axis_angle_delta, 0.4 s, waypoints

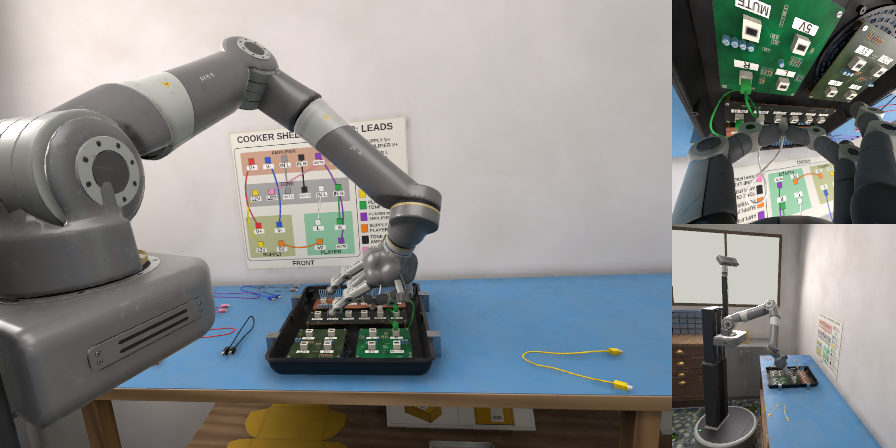R 593 -80 93, 29 49 -82, -63 75 22, 4, tips 0 -15 158, 30 95 176, 0 12 160, -30 95 176. Base. Camera -128 -424 437, 85 50 -19, 49 -87 -8

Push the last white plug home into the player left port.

position: -0.3 0.3 -3.0; rotation: 0.86 -0.37 -0.36 0.4; gripper: 0.0; thumb: 0.0 0.6 -0.3; index: 0.0 -0.2 0.1; middle: 0.0 -0.9 -0.4; ring: 0.0 -0.1 0.0
